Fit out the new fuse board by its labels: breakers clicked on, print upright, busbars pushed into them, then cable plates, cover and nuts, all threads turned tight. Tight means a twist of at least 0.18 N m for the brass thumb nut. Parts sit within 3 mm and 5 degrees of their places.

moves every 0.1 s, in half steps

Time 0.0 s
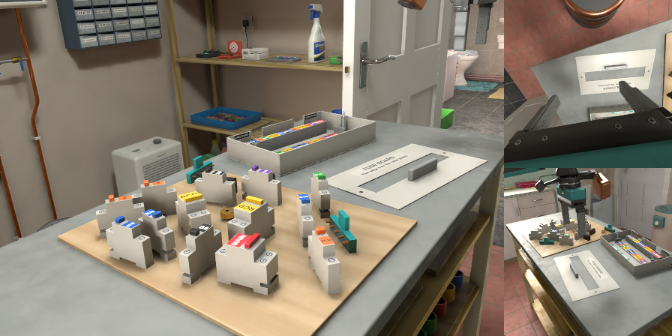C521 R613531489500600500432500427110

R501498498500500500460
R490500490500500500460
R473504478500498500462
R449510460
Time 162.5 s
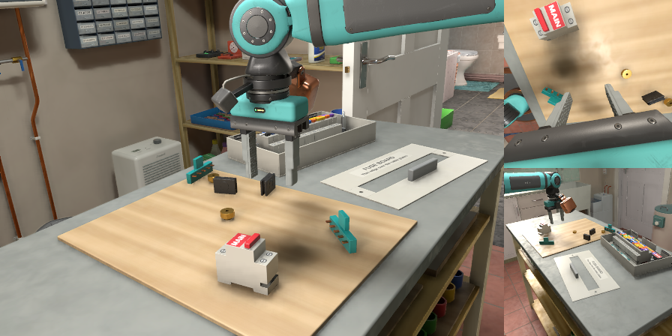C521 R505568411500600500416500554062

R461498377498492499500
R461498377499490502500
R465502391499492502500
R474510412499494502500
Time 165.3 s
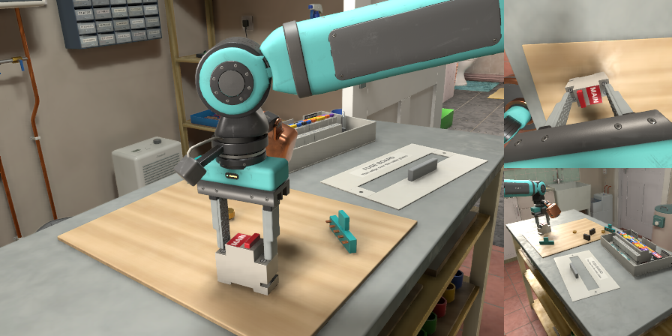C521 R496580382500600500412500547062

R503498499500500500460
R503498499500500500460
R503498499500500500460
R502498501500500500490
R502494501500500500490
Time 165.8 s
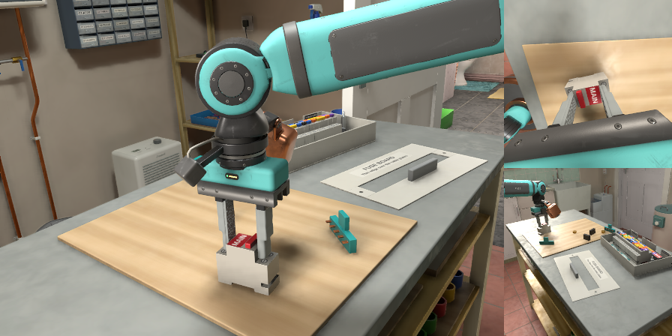C521 R496580382500600500412500547043

R502474501500500500490
R503448502
R506416510
R511398525500502500500
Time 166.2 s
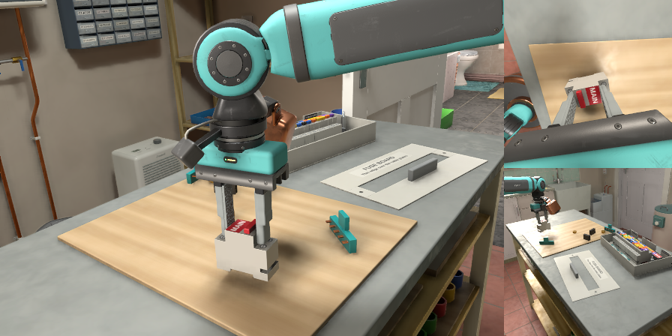C521 R496573383500600500412500547043

R521402556500504500500
R532420585500506500500
R540446608500508500500
R544466617500508500500
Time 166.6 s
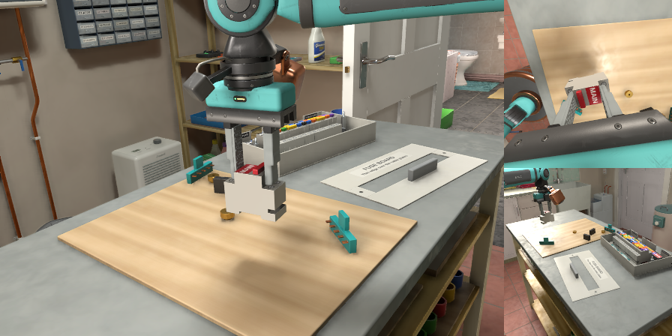C521 R501558396500600500414500550043

R547484621500508500500
R548492623500508500500
R547496625502508501500
R547496625502508501500
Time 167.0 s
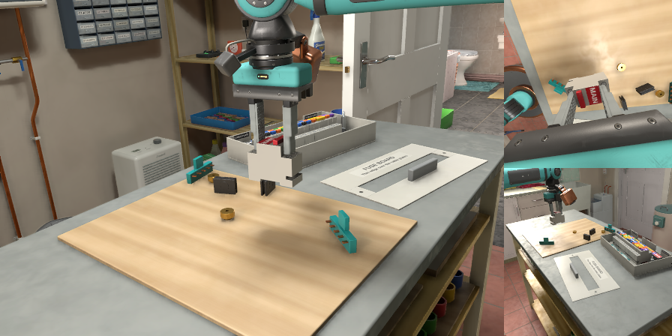C521 R509556418500600499416501555043

R547498625502508501500
R547498625500508500500
R547498625501508498500
R547496625503508499500
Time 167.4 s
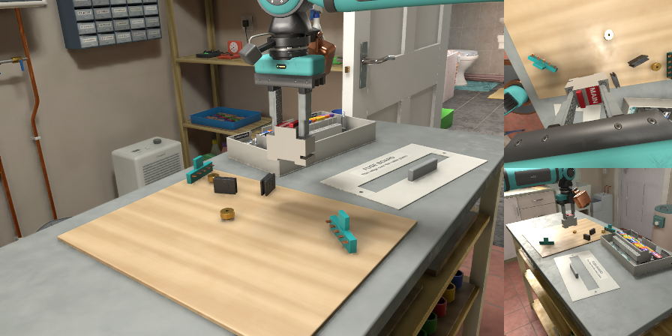C521 R517556441500600499419501559043

R547496625503508499500
R547498625502508501500
R545498624500508500500
R545498624500510500500
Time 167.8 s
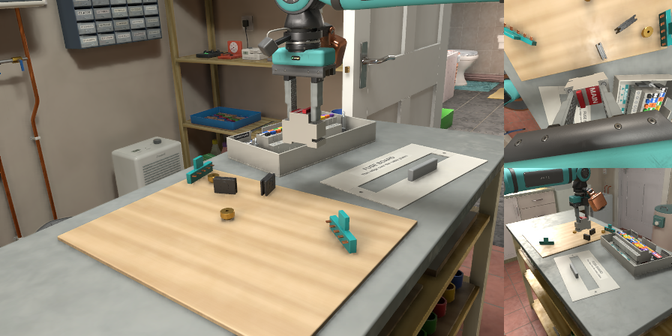C521 R525556464500600499422500563043

R545496624503508499500
R547498625503508499500
R547498625502508501500
R548498623500508500500
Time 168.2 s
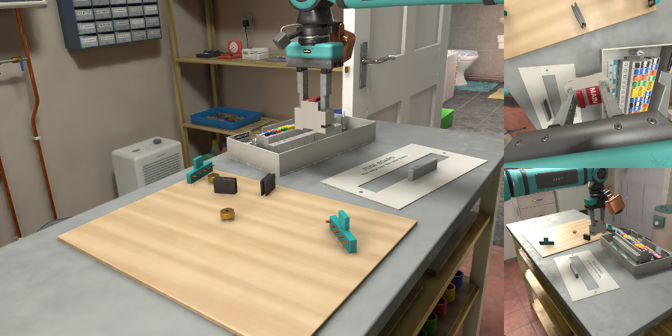C521 R533556487500600500426500567043

R546498622500508500500
R546498622501508498500
R545498624503508499500
R545498624503508499500
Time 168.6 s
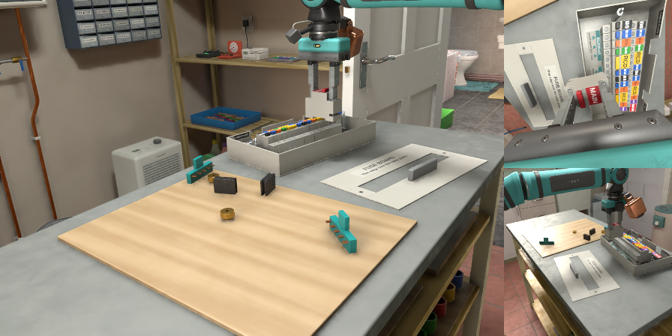C521 R541556510500600499429500571043

R546498622500508500500
R544498621500510500500
R544500621500510500500
R542504618502508501500
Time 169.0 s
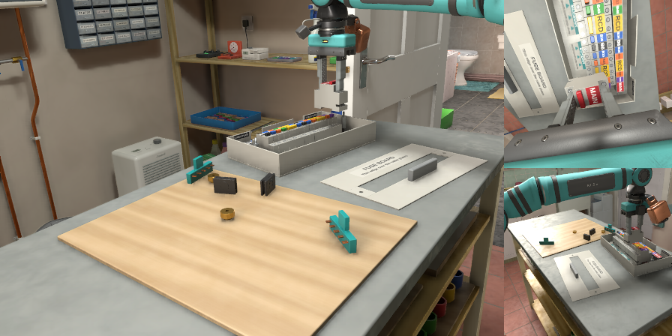C521 R549557533500600499433501575043

R537512597502506501500
R527520570
R514520536501502498500
R505516512
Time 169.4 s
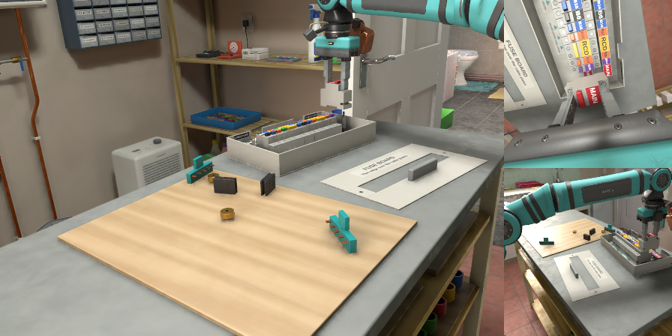C521 R555560548500600499436500576043

R500506500
hold
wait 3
R500496496
hold
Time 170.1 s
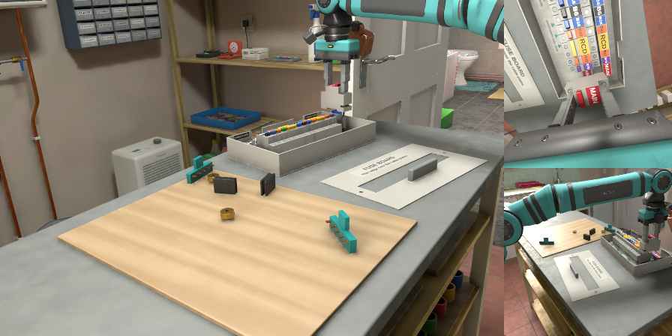C521 R555562548500600500436500577043

R498496492
hold
hold
hold
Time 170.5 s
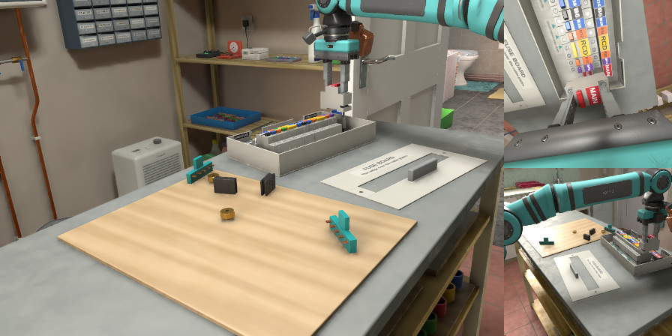C521 R555561548500600500436500577043

R498518495
R499540493502502501500
R498558492
R497560494
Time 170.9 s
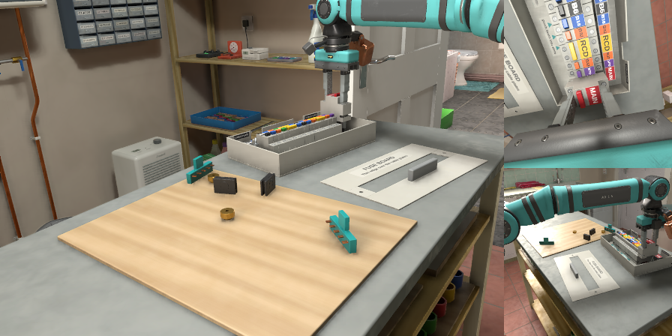C521 R554569547500600500436500577043

R496558495
R498550496
R500538496
R502530497
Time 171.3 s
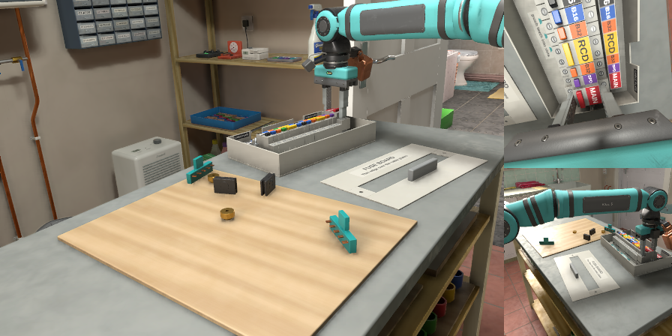C521 R554579547500600500436500577043

R501532498
R501536498
R498540499
R498544499
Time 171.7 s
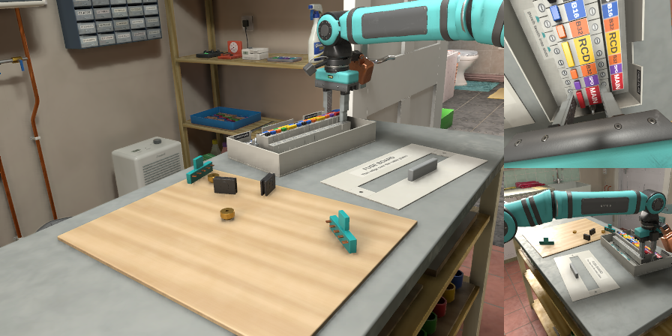C521 R554580546499600502436498577043

R498522499
R499498497
R499492497
hold
hold
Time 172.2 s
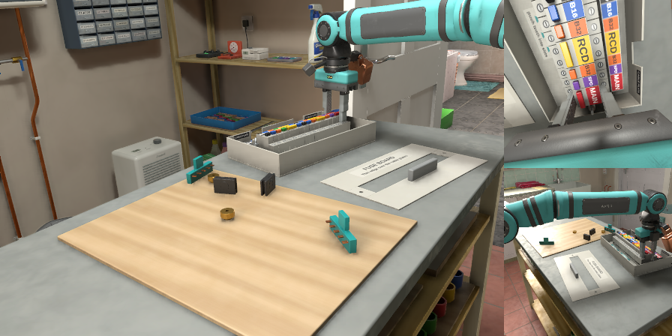C521 R554581547499600501436499577043

hold
R499492497498500499519
hold
hold
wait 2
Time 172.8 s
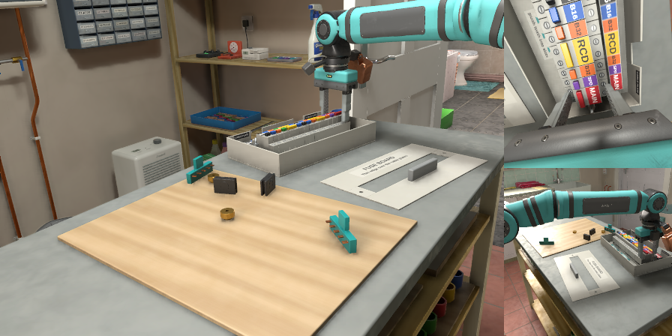C521 R554580547500600500436499577062

hold
R502486497
R502464497
R498448478500488500500
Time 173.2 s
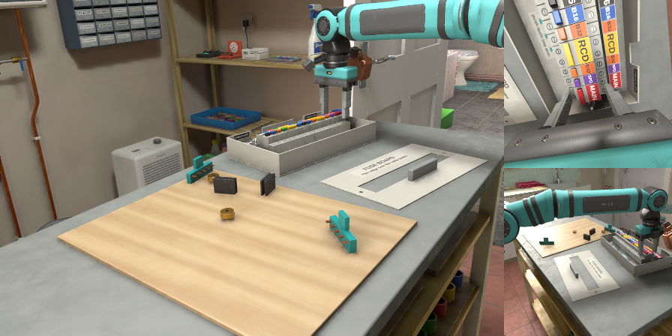C521 R554577547500600500436500577062

R494444446500470500500
R489454409500452500500
R487468385500440500500
R483482376500434500500
